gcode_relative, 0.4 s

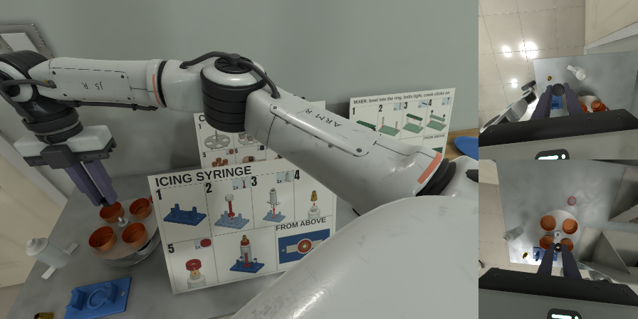R 520 55 997, -10 5 -99, -43 -90 0, 19. L 485 264 995, 0 0 -100, 94 -34 0, 30. Base. Camera 138 -47 1360, 59 -41 -69, -57 -82 0

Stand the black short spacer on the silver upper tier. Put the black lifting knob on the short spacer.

T1 G91 G1 X1.5 Y3.7 Z-52.6 A-0.3 B-0.3 C0.8 S9.4
T2 G91 G1 X0.0 Y0.0 Z0.0 A0.0 B0.0 C0.0 S21.0
